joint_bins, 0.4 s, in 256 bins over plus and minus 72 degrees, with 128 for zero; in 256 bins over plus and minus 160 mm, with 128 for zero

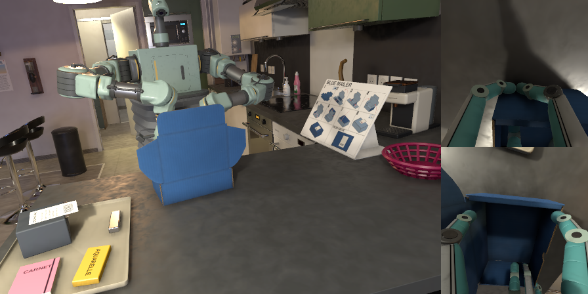R joints 90 37 -103 101 -121 93 67, 500 -182 95, 0 -1 -100, -86 50 0, 138, tips 0 -78 147, 65 38 147, -66 39 147. L joints 72 14 -89 94 -142 106 77, 466 5 28, 0 0 -100, 87 50 0, 10, tips 0 12 142, 9 -1 140, -16 -10 144. Torso joints 476. Base. Camera 1443 -476 451, -85 43 -30, 48 87 -9

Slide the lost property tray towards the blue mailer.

132 151 128 135 130 133 129 249 128 128 128 128 128 128 128 128 128 135 127 129 126 134 131 120 86 128 141 131 140 119 132 119 123 130 128 128 128 128
